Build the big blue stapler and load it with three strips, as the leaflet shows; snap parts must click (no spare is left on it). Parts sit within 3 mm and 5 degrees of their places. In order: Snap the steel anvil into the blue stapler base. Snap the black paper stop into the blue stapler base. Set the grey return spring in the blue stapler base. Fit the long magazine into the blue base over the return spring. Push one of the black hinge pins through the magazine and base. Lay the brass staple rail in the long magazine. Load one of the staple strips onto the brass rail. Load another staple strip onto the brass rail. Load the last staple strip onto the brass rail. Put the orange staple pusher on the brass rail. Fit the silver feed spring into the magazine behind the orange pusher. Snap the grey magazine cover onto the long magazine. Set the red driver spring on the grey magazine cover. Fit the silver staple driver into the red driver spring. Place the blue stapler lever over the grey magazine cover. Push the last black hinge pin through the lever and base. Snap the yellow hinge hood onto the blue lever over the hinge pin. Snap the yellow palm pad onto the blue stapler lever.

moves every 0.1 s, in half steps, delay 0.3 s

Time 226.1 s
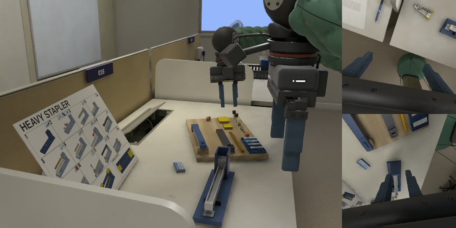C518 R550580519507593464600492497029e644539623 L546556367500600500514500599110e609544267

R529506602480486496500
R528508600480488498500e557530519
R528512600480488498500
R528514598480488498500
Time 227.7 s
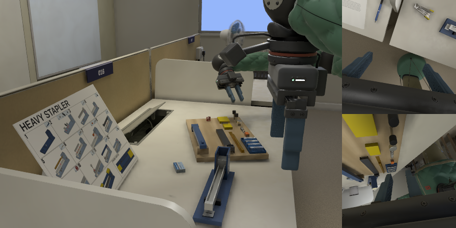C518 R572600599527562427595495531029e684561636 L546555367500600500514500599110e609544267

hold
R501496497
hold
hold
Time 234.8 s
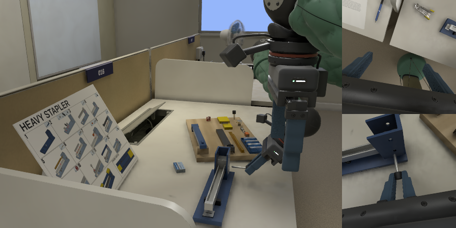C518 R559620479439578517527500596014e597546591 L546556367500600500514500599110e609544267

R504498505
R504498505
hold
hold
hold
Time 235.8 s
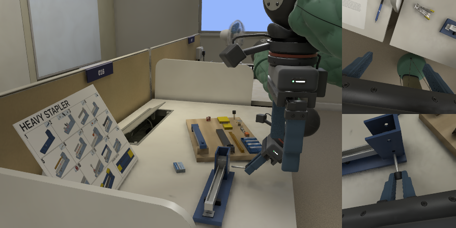C518 R559621479439578517527500596014e597546592 L546556367500600500514500599110e609544267

R490498503
R490498503
R491498505
R491496505
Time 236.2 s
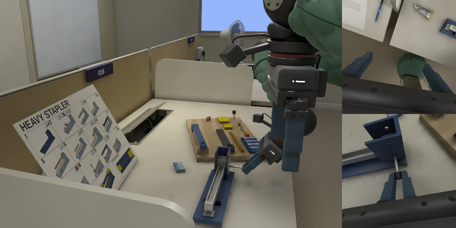C518 R557621480439578517527500596014e598546592 L546556367500600500514500599110e609544267

R491496505
R491498505
R491498505
R490498503
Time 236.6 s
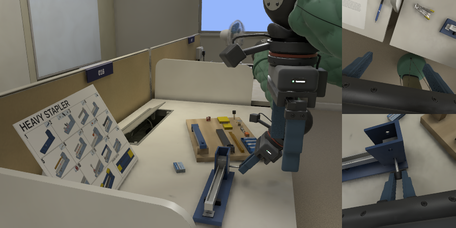C518 R555621481439578517527500596014e598546593 L546556367500600500514500599110e609544267

R490496503
R491498505
R491498505
R491498505e499498498
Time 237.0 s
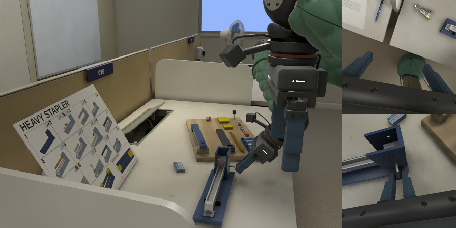C518 R552621481439578517527500596014e599546593 L546556367500600500514500599110e609544267

R490496503
R490496503
R489496506
R491498505
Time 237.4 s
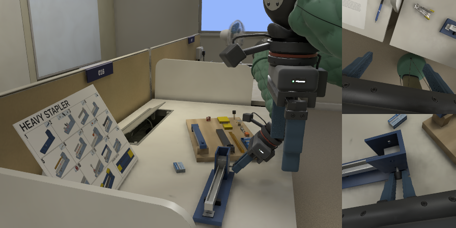C518 R550621482439578517527500596014e599546594 L546556367500600500514500599110e609544267

R495498504
R503498501
hold
hold
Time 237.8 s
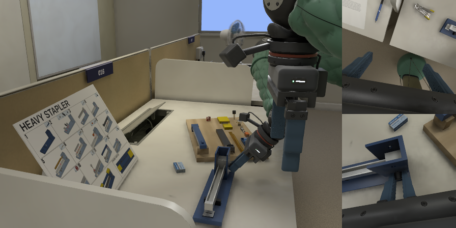C518 R548621483439578517527500596014e600546594 L546556367500600500514500599110e609544267

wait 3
R501496502501500502500
R499496503501500502512
hold
hold
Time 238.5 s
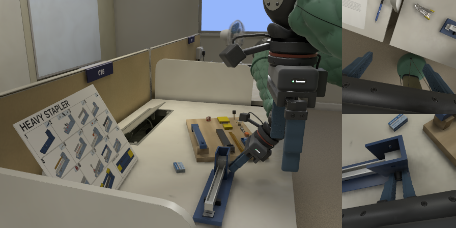C518 R548621483439578517527500596014e599546594 L546556367500600500514500599110e609544267

R498498501
hold
hold
hold
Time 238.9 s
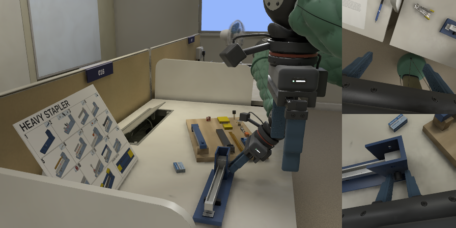C518 R548621483439577517527500596026e599546594 L546556367500600500514500599110e609544267

R513482500
R526464502498502501500
R535450524494512496500
R537446555489524491497
R533454582485534486500
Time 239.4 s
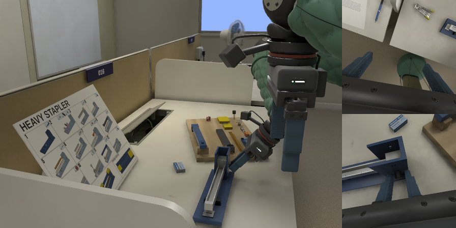C518 R550617483439577517527501596026e600544594 L546556367500600500514500599110e609544267

R527466596482540483500e581500568
R523476604479548480500e585508567
R521480605476552478500e589514566
R521486603476552476500e586520556
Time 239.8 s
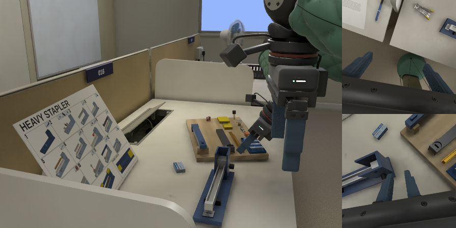C518 R557608498450584521548507587023e615542607 L546556367500600500514500599110e609544267

R519488603476554476500e587522554
R517492604474556477500e587524549
R515496604476554476500
R510500602478550478500
